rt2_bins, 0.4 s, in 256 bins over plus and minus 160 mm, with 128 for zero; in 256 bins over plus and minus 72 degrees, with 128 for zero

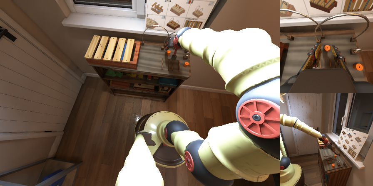R 611 37 112, 64 -1 -77, -2 -100 -1, 40. Base. Camera 30 198 628, 36 4 -93, 12 -99 0

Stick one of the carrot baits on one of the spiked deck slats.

0 128 127 101 128 128 128 178 128 128 128
